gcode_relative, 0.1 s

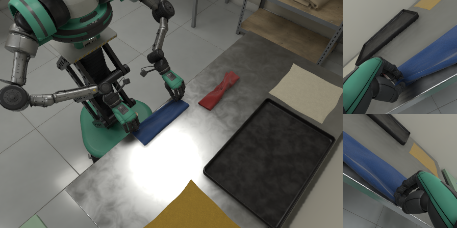R 461 -129 25, 17 0 -98, 98 1 17, 0, tips 16 49 121, 22 56 126, 4 55 125, -13 50 122, -27 53 109. L 485 119 27, 19 -2 -98, -98 0 -19, 0, tips 18 -47 120, 21 -60 125, 4 -59 125, -13 -55 122, -28 -57 109. Base. Camera 1022 -481 1042, -39 42 -82, 73 68 0

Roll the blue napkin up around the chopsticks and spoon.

T1 G91 G1 X-2.0 Y0.0 Z-0.8
T2 G91 G1 X-2.7 Y0.0 Z-1.2
